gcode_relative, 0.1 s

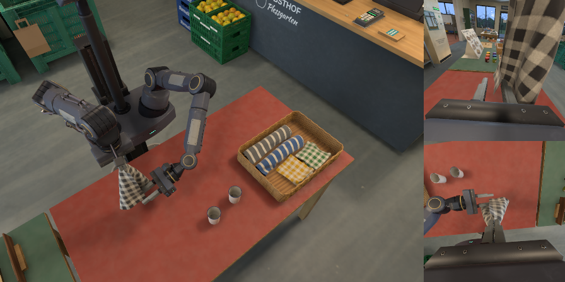R 531 -175 438, -1 0 -100, 0 -100 0, 2. L 555 -161 222, 0 -97 -24, -100 0 -1, 30. Base. Camera 1092 -213 1216, -48 34 -80, 59 81 -1

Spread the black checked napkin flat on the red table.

T1 G91 G1 X0.0 Y0.0 Z0.0 A0.0 B0.0 C0.0 S2.9
T2 G91 G1 X0.0 Y0.0 Z0.0 A0.0 B0.0 C0.0 S24.8
